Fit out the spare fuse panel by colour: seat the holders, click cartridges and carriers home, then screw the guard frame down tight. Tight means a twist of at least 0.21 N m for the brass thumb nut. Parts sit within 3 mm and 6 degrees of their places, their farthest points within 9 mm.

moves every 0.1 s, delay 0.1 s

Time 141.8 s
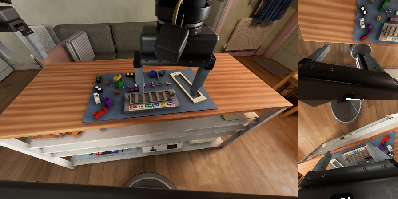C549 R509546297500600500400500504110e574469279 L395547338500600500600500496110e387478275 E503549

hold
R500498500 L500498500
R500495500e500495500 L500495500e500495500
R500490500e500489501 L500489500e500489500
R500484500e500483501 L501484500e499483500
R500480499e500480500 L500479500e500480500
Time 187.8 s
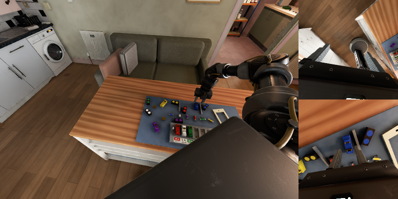C550 R595670386500600500595500469040e613562341 L355546269500600500587500548110e380478211 E471550

R500519500
R500518500
R501515500
R500510500
R500506500
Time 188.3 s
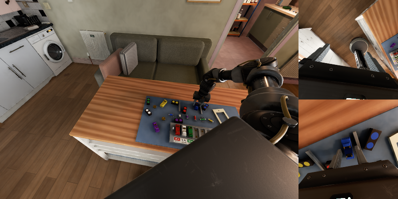C550 R595679386500600500595500469040e609567342 L355546269500600500587500548110e380478211 E471550

hold
hold
hold
R500500499500500500460
hold
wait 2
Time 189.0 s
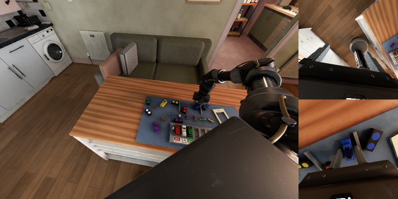C550 R595680386500600500595500469027e609568342 L355546269500600500587500548110e380478211 E471550

hold
hold
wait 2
R500490499
R498481495
R494480480500499500500
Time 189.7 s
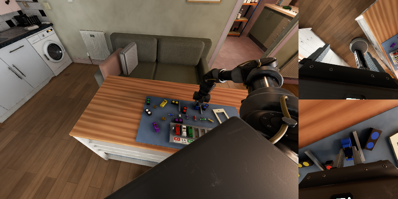C550 R595676385500600500595500469025e611565341 L355546269500600500587500548110e380478211 E471550

R489484464500497500500
R487488453500496501500
R485490449500496501500
R485492447499496500500
R484493448499496500500
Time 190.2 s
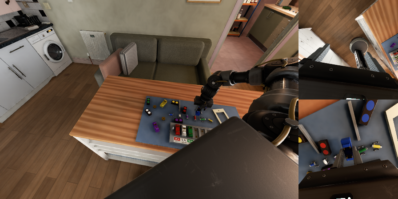C550 R589670365500600501597500474025e621561333 L355546269500600500587500548110e380478211 E471550

R484493448499496500500
R485493448499496501500
R486493449499496501500
R486493452500496500500
R488496459500497500500
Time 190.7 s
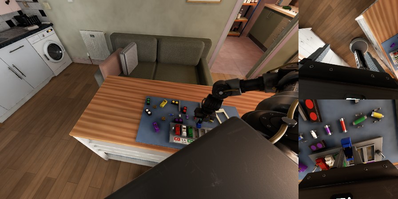C550 R581666336500600500598500482025e629559325 L355546269500600500587500548110e380478211 E471550

R490500467
R494504480499499500500
R497506490
R499505496
hold
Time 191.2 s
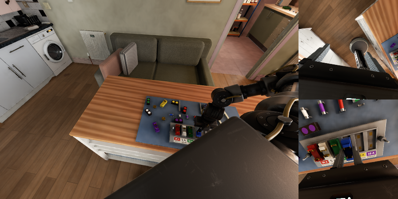C550 R578668326500600500599500484025e628561325 L355546269500600500587500548110e380478211 E471550

hold
hold
R500505500e498499504
R500510500
R500512500
R500511499
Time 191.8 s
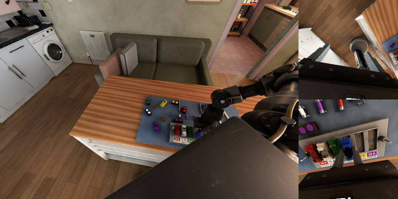C550 R578670326500600500599500484025e627561327 L355546269500600500587500548110e380478211 E471550

R500508500
R500506500
R500505500
R500505500
hold
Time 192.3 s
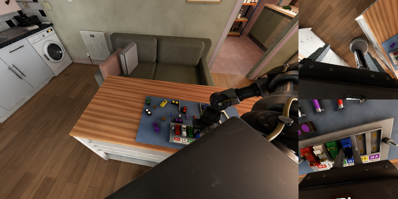C550 R578674326500600500599500484025e625563328 L355546269500600500587500548110e380478211 E471550

hold
hold
R500500500
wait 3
R500500500500500500510
R500500500500500500507
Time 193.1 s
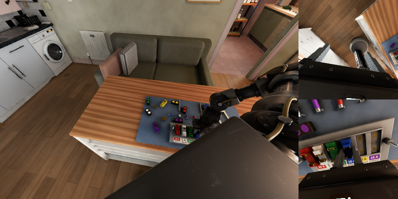C550 R578674326500600500599500484025e625563328 L355546269500600500587500548110e380478211 E471550

hold
hold
hold
R500493500
R500484500
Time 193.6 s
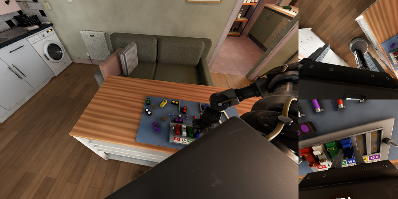C550 R578674326500600500599500484032e625563328 L355546269500600500587500548110e380478211 E471550

R499470501500501500500
R497459503500502500508
R489461514500505500500
R480471527500507500500
R472487538500508500500
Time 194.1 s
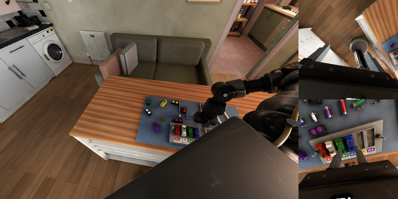C550 R574657332500600500597501478040e627558327 L355546269500600500587500548110e380478211 E471550

R468500543500509500500
R467507544500509499500e463503537
R467508544500509500500e462502534
R468507543500509500500
R469507542500509500500
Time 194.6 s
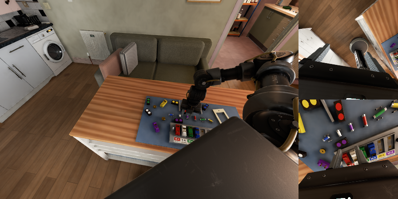C550 R559659351500600500593500464040e613559340 L355546269500600500587500548110e380478210 E471550

R468508543501509500500
R468508543501509500500
R468508543500508500500
R468508543500508500500
R469508542501508500500e457506516
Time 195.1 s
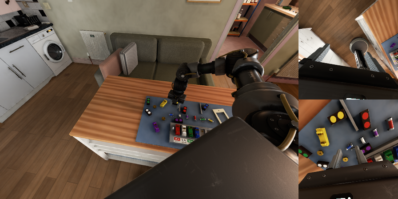C550 R541663376500600499586500449040e589564354 L355546269500600500587500548110e380478211 E471550

R471508539501509500500e457505514
R475508534501507500500
R480509527500506500500
R487509518
R493509510
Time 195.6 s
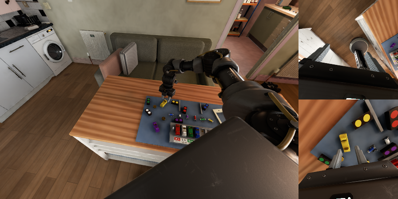C550 R530667391500600499579499439040e572566359 L355546269500600500587500548110e380478211 E471550

R498506503501500500500
hold
hold
hold
hold
R500505501
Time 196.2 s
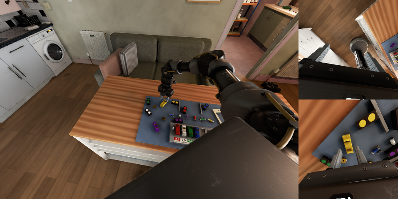C550 R528669392500600500579500439040e568568359 L355546269500600500587500548110e380478211 E471550

R501511500
R501517499
R500519500
R500518500
R500515500
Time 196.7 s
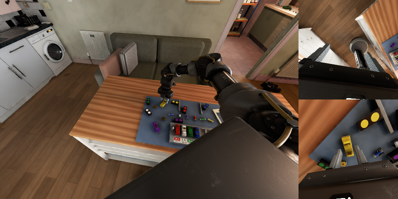C550 R528675392500600500579500439040e566572359 L355546269500600500587500548110e380478211 E471550

R500511500
R500506500
hold
hold
R500500500500500500460
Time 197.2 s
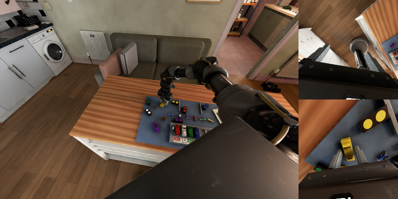C550 R528680392500600500579500439040e565575358 L355546269500600500587500548110e380478211 E471550

hold
hold
hold
hold
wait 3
R501490499
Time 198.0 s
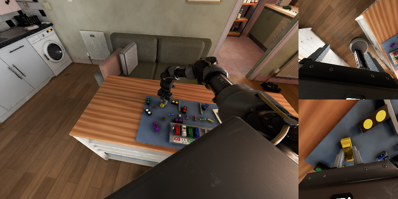C550 R528680392500600500579500439025e565575358 L355546269500600500587500548110e380478211 E471550

R503480497
R511474487500498500500
R521475475500495500500
R530481465500493500500e546482492
R535488461500492500500
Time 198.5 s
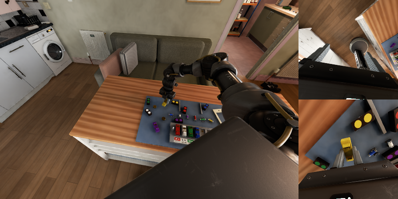C550 R534670386500600501582500443025e580567357 L355546269500600500587500548110e380478211 E471550

R537492459499491500500
R536493459499491500500
R536494458499491500500
R536494458500491500500
R536493458500491500500
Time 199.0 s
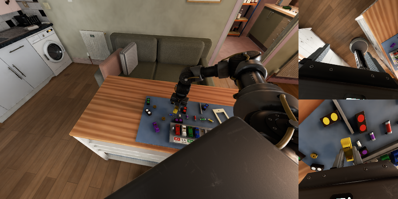C550 R553667365500600500590500456025e603563347 L355546269500600500587500548110e380478211 E471550

R536493459500491500500
R536493459499491500500
R536493459499491500500
R535493459499491500500
R536494459500491500500
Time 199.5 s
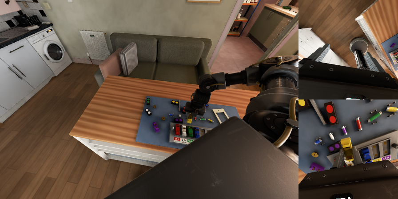C550 R570663346500600500595500470025e620561334 L355546269500600500587500548110e380478211 E471550

R535496459500491500500
R533500462500492500500
R525509471500495500500
R517518482
R508518492499499500500
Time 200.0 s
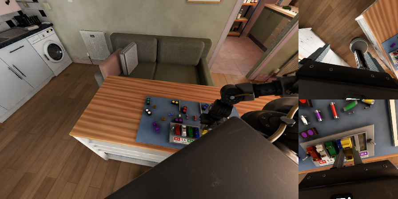C550 R586663327500600501599500483025e634556316 L355546269500600500587500548110e380478211 E471550

R503513498
R500506500
hold
R500500499
hold
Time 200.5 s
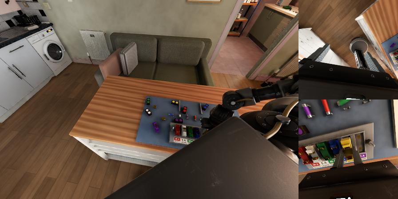C550 R589669325500600500599500484025e634557316 L355546269500600500587500548110e380478211 E471550

hold
hold
R499505500
R500510500
R500511500
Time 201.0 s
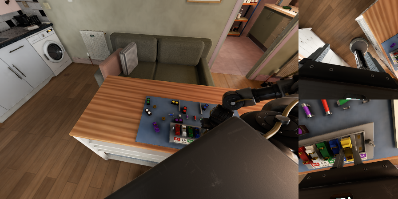C550 R588669325500600500599500484025e634557317 L355546269500600500587500548110e380478211 E471550

R500510500
R500508500
R500506500
R500505500
R500505499
